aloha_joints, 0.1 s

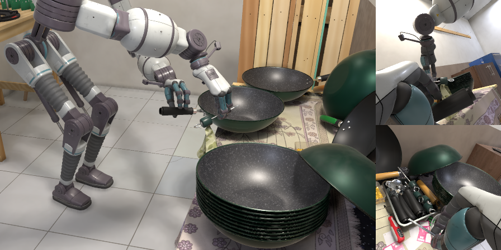R joints 114 43 -106 97 -138 67 -66, 844 -210 748, 12 18 -98, 78 -62 -2, 0, tips 21 48 153, 29 67 154, 5 68 155. L joints 35 26 -42 106 6 -3 27, 620 -94 663, 47 -63 -62, -58 31 -75, 53, tips 21 -21 153, 30 -94 155, 6 -95 154. Torso joints 374. Base. Camera 1251 -1411 1347, -36 81 -46, 91 42 2
[0.612, 0.445, -0.733, 1.849, 0.104, -0.059, 0.480, 0.44, 0.021, -0.021, 0.153, 0.030, -0.094, 0.155, 0.006, -0.095, 0.154, 1.993, 0.754, -1.846, 1.685, -2.415, 1.168, -1.156, 0.00, 0.021, 0.048, 0.153, 0.029, 0.067, 0.154, 0.005, 0.068, 0.155, 0.374, 0.000, 0.000, 0.000]

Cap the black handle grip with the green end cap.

[0.612, 0.445, -0.733, 1.849, 0.104, -0.059, 0.480, 0.44, 0.021, -0.021, 0.153, 0.029, -0.094, 0.155, 0.006, -0.095, 0.154, 1.993, 0.754, -1.847, 1.685, -2.414, 1.169, -1.157, 0.00, 0.023, 0.062, 0.149, 0.029, 0.057, 0.151, 0.006, 0.063, 0.152, 0.374, 0.000, 0.000, 0.000]
